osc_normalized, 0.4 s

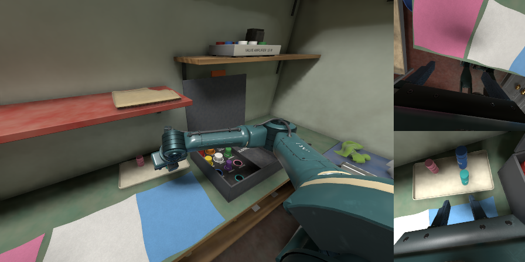R 520 -178 104, 57 -4 -82, -7 -100 0, 45. L 330 269 210, 0 0 -100, 0 -100 0, 110. Base. Head -33 30. Camera 105 -49 497, 73 -47 -50, -55 -84 0

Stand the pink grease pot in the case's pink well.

[0.234, 0.386, -0.061, 0.000, 0.000, 0.000, 0.19, 0.000, 0.000, 0.000, 0.000, 0.000, 0.000, -1.00, 0.000, 0.000, 0.000, 0.000, 0.000]
